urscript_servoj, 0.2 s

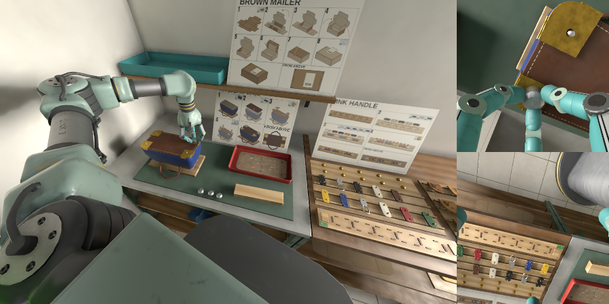R joints 110 72 -79 126 -121 142 94, 330 -350 1117, 0 0 -100, 0 100 0, 142, tips 0 -82 147, 71 41 146, -71 41 146. L joints 104 68 -110 99 125 -100 42, 459 431 956, 0 0 -100, -95 32 0, 19, tips 0 18 146, 15 -10 146, -15 -7 146. Torso joints 370. Base. Camera 95 41 1406, 59 35 -72, 50 -86 0
servoj([1.9255, 1.2648, -1.3787, 2.2045, -2.1183, 2.4741, 1.6319]) # right
rq_move(0) # right
set_thumb([0.000, -0.082, 0.147]) # right
set_index([0.071, 0.041, 0.146]) # right
set_middle([-0.071, 0.041, 0.146]) # right
servoj([1.8215, 1.1843, -1.9117, 1.7324, 2.1815, -1.7421, 0.7352]) # left
rq_move(221) # left
set_thumb([0.000, 0.018, 0.146]) # left
set_index([0.015, -0.010, 0.146]) # left
set_middle([-0.015, -0.007, 0.146]) # left
set_torso([0.370])
set_base([0.000, 0.000, 0.0000])

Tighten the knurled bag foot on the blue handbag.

servoj([1.7853, 1.1916, -1.8596, 1.7317, 2.1830, -1.7716, 0.4148]) # left
rq_move(248) # left
set_thumb([0.000, 0.008, 0.141]) # left
set_index([0.002, 0.002, 0.137]) # left
set_middle([0.001, 0.000, 0.138]) # left
set_base([0.000, 0.000, 0.0004])
